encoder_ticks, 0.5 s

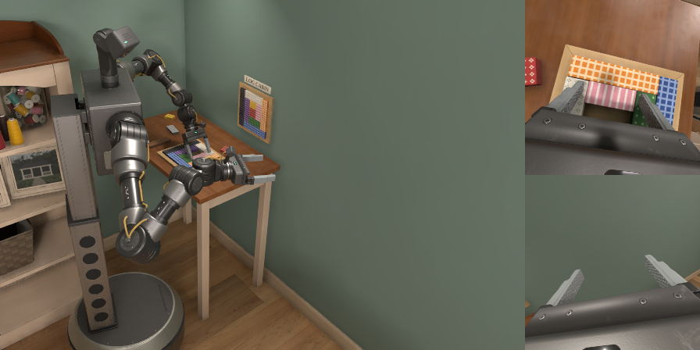R joints -20 60 49 143 -44 -37 -83, 469 -484 423, 100 -5 -7, -5 -100 -3, 110. L joints 82 59 -122 109 -25 -2 -118, 460 286 40, 18 -49 -85, -94 -34 0, 98. Torso joints 843. Base. Camera -68 -1647 1224, 35 76 -54, 93 -37 7
1821,2733,2609,3675,1544,1629,1107,110,2982,2715,664,3290,1758,2027,704,98,843,0,0,2048

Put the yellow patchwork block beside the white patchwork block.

1819,2732,2613,3677,1543,1630,1108,110,3020,2744,674,3328,1721,2024,734,95,843,0,0,2048
